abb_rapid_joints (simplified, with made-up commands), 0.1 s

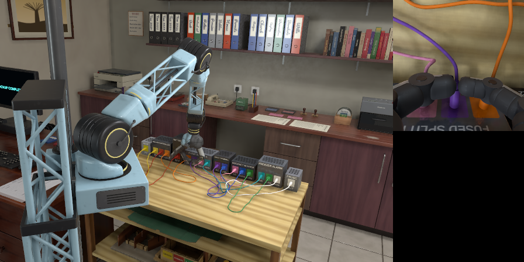R joints -32 59 25 88 -29 35 -68, 553 586 846, -1 11 -99, -72 69 8, 1, tips 0 -15 157, 30 113 166, 0 10 159, -30 117 164. Torso joints 585. Base. Camera -5 -985 1565, 33 89 -31, 94 -34 4
MoveAbsJ [-31.9,59.2,24.7,87.7,-28.8,35.1,-68.3], v10, fine, tool0;
g_MoveTo 1.1;
Set_thumb [0.0,-14.7,157.2];
Set_index [30.3,113.1,166.0];
Set_middle [0.0,9.7,158.7];
Set_ring [-30.3,116.9,163.8];
Set_torso [585.4];
Set_base [0.0,0.0,0.0];

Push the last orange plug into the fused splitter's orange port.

MoveAbsJ [-31.6,59.2,24.9,88.0,-28.8,34.8,-68.5], v20, fine, tool0;
g_MoveTo 0.5;
Set_thumb [0.0,-14.3,157.3];
Set_index [30.3,113.9,165.8];
Set_middle [0.0,10.4,158.8];
Set_ring [-30.3,118.4,161.9];
Set_base [0.1,0.0,0.0];
